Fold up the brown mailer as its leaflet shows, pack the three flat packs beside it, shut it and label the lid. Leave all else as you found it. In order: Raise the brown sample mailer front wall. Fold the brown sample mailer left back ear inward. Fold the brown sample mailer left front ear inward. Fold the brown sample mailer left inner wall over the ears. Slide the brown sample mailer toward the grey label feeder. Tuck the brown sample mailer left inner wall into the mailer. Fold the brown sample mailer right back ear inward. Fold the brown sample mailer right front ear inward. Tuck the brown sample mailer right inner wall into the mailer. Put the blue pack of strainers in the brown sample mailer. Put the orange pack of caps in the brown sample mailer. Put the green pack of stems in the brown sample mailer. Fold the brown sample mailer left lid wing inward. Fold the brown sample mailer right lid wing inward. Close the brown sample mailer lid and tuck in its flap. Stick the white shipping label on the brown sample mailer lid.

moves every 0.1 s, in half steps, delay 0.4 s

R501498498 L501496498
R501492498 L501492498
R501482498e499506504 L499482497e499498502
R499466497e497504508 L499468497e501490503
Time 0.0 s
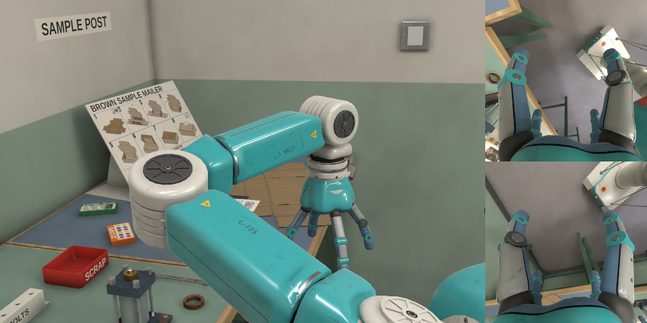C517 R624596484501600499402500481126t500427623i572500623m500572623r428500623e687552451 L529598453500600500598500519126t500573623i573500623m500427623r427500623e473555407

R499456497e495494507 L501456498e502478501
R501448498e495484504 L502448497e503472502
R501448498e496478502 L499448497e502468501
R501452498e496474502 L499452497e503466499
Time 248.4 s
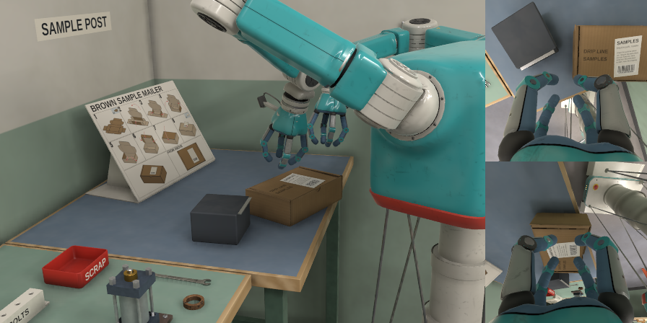C517 R551598607487598486507487401044t500471623i528500623m500528623r472500623e621533647 L518591553478596519498480598035t500524623i524500623m500476624r475500623e491500495

R479546478511498495500
R492536490
R499520497501500498500
R501510498
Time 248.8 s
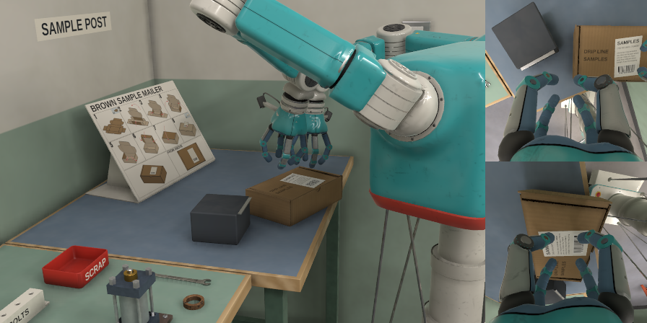C517 R538607595495600497515498401050t500468623i532500623m500531623r469500623e601537634 L518590553478596520498480598035t500524623i524500623m500476624r475500623e491500494

R501506498
R500504500499506502500
R500504500499512502500
R497504501499512502500
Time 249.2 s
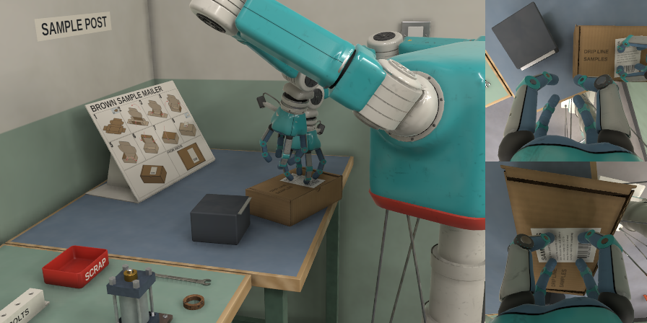C517 R535615592497600502516503401050t500468623i532500623m500531623r469500623e595541629 L518591553478596519498480598035t500524623i524500623m500476624r475500623e491500494

R497504501500512500500
R497504501500512500500i499500501
R497504501499512502500r499500500
Ri498500501
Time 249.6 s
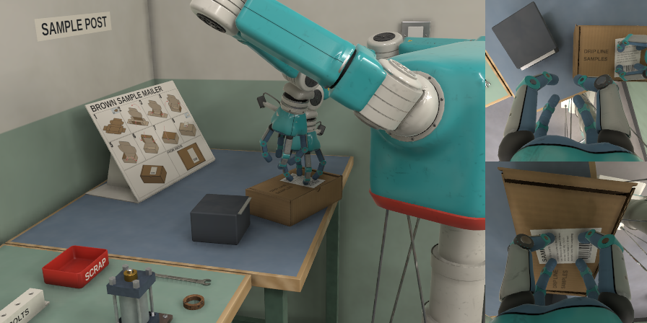C517 R535616592497600502512503401049t500469623i532500623m500531623r469500623e595541628 L518590553478596520498480598035t500524623i524500623m500476624r475500623e491500495

hold
Ri497500501
hold
hold
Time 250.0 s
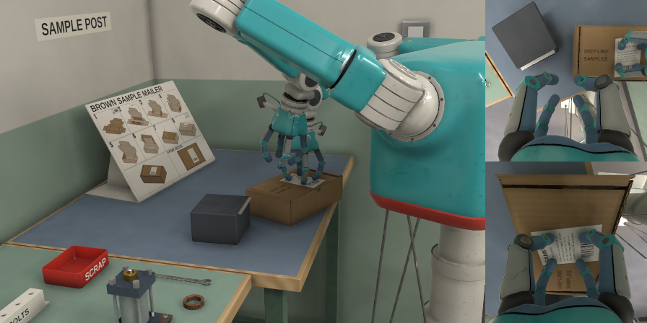C517 R534616592498600503505503400049t500469623i533500623m500531623r469500623e595541628 L518590552478596520498480598035t500524623i524500623m500476624r475500623e491500495

R499494497i496500501
R501478498
R510444507494500505500i498500500
R523418516492500509500i501500499
R542422534489500512500
R557444551488498511500
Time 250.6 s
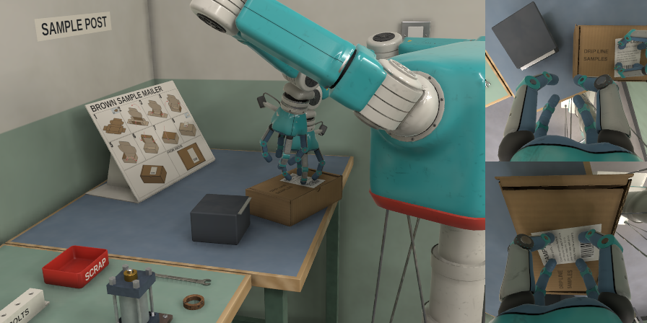C517 R534615592498600503503503400050t500468623i532500624m500531623r468500623e595541628 L518591553478596520498480598035t500524623i524500623m500476624r475500623e491500495

R566458562488498511500
R569464566488498511500
R569466566488498511500
R563468560490498510500
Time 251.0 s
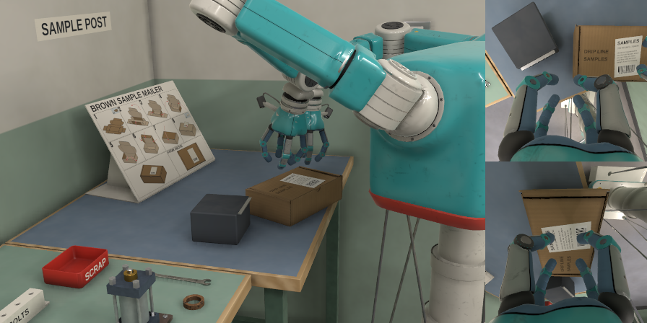C517 R537603595493600498503499400050t500468623i530500623m500531623r468500623e603534636 L518590553478596520498480598035t500524623i524500623m500476624r475500623e491500494

R542480538494498505500
hold
hold
hold
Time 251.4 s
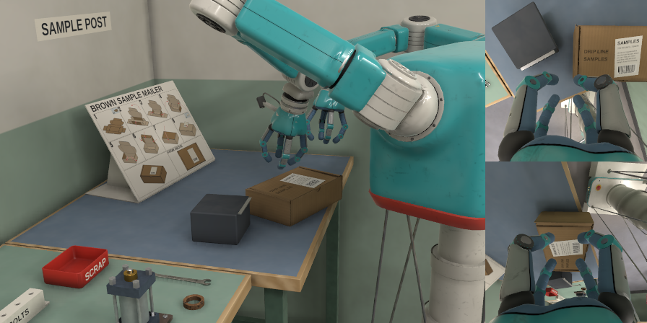C517 R551595609485598489504489401050t500468623i531500623m500531623r468500623e626531649 L518591553478596520498480598035t500524623i524500623m500476624r475500623e491500494

hold
hold
hold
hold
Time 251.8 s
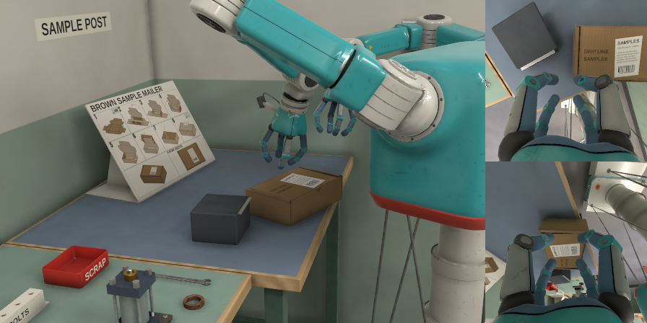C517 R558592615481597484506485401050t500468623i531500623m500531623r468500623e634531652 L517591553478596520498480598035t500524623i524500623m500476624r475500623e491500494

hold
hold
hold
hold
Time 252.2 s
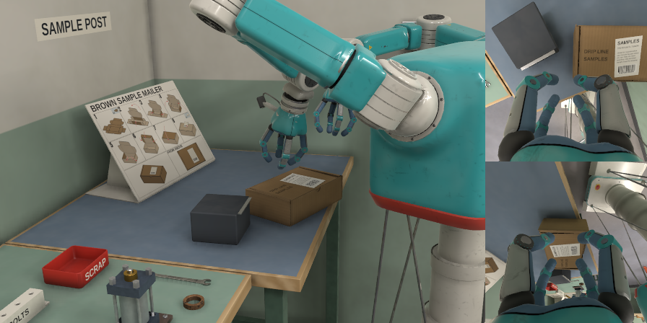C517 R558592615481597484506485401050t500468623i531500623m500531623r468500623e634531652 L518591553478596520498480598035t500524623i524500623m500476624r475500623e491500494

hold
hold
hold
hold
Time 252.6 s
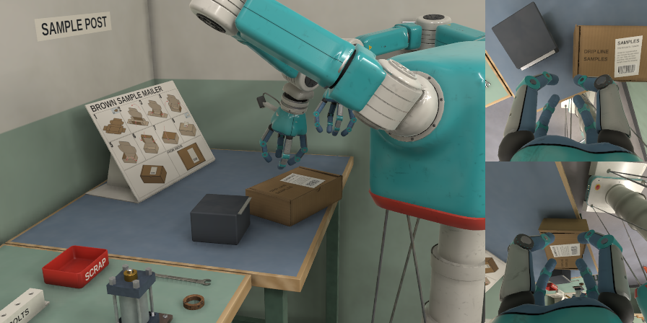C517 R558592615481597484506485401050t500468623i531500623m500531623r468500623e634531652 L518591553478596519498480598035t500524623i524500623m500476624r475500623e491500494

hold
hold
hold
hold
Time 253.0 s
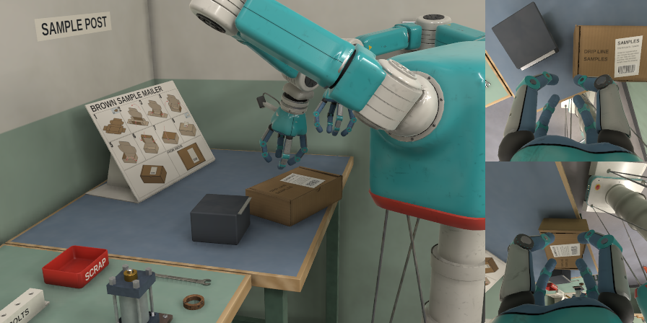C517 R558592615481597484506485401050t500468623i531500623m500531623r468500623e634531652 L518591553478596519498480598035t500524623i524500623m500476624r475500623e491500494

done
